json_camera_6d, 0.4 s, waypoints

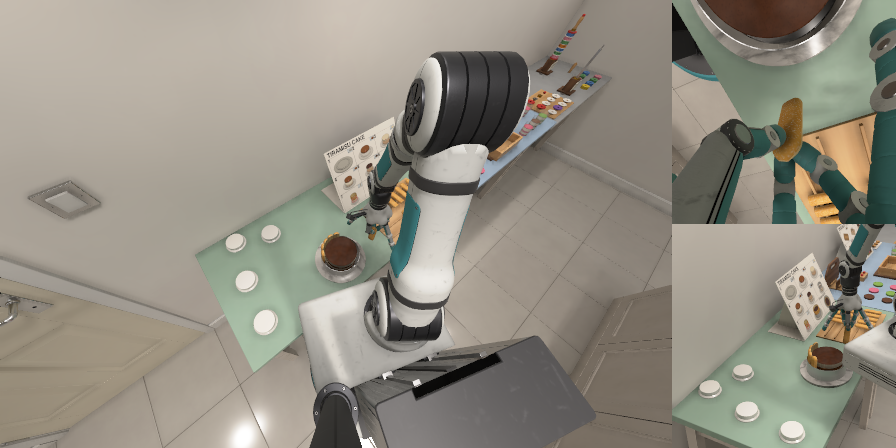R 147 19 863, 5 58 82, 61 -66 43, 10, tips 0 -11 147, 95 -31 143, 8 12 146, -7 11 146, -100 -32 140. Base. Camera 888, 0 -54 -84
{"arm": {"position": [0.147, 0.019, 0.863], "rotation": [-0.790, -0.477, 0.386, 0.611, -0.664, 0.431], "gripper": 0.010, "thumb": [0.000, -0.011, 0.147], "index": [0.095, -0.031, 0.143], "middle": [0.008, 0.012, 0.146], "ring": [-0.007, 0.011, 0.146], "little": [-0.100, -0.032, 0.140]}, "base": [0.000, 0.000, 0.000]}

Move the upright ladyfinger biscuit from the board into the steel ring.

{"arm": {"position": [0.064, 0.065, 0.797], "rotation": [-0.636, -0.604, 0.480, 0.771, -0.527, 0.359], "gripper": 0.000, "thumb": [0.000, -0.003, 0.141], "index": [0.090, -0.029, 0.145], "middle": [0.006, 0.006, 0.143], "ring": [-0.004, 0.003, 0.142], "little": [-0.100, -0.032, 0.140]}, "base": [0.000, 0.000, 0.000]}
